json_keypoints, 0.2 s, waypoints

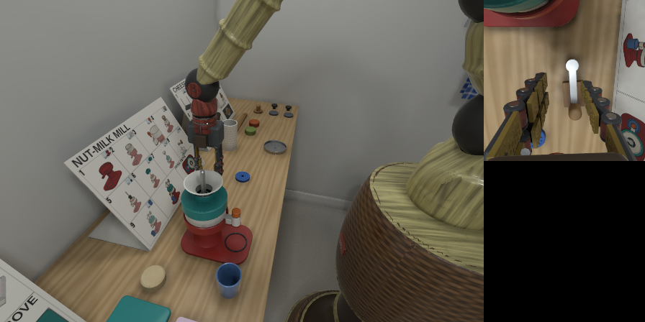R 604 -103 111, -2 0 -100, 100 -2 -2, 42. Base. Camera 412 451 574, 13 -81 -57, -98 -18 3
{"arm": {"points": [605.4, -103.4, 231.5, 572.6, -102.3, 112.0, 634.4, -103.7, 111.0]}, "base": [0.0, 0.0, 0.000]}

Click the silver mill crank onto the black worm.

{"arm": {"points": [616.9, -113.0, 203.4, 584.8, -113.0, 83.7, 646.6, -112.8, 83.1]}}
